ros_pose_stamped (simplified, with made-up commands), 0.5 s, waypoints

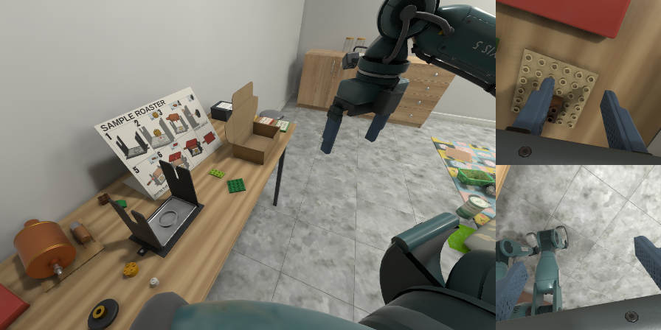R 338 -352 332, 0 0 -100, 0 -100 0, 110. L 260 584 64, -1 1 -100, -64 -77 0, 49. Base. Camera 108 -31 549, 71 -28 -65, -37 -93 0
right_pose: {position: {x: 0.3383, y: -0.3522, z: 0.3317}, orientation: {x: -1.000, y: 0.000, z: -0.001, w: 0.001}}
right_gripper: {position: 0.1100}
left_pose: {position: {x: 0.2595, y: 0.5838, z: 0.0636}, orientation: {x: -0.940, y: 0.342, z: 0.006, w: 0.003}}
left_gripper: {position: 0.0486}
base: {forward: 0.0000, left: 0.0000, turn_left: 0.000}

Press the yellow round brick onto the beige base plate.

right_pose: {position: {x: 0.3385, y: -0.3522, z: 0.3317}, orientation: {x: -1.000, y: 0.000, z: -0.001, w: 0.002}}
left_pose: {position: {x: 0.3306, y: 0.3994, z: 0.0684}, orientation: {x: -0.991, y: 0.135, z: 0.004, w: 0.006}}
base: {forward: -0.0001, left: -0.0001, turn_left: 0.000}
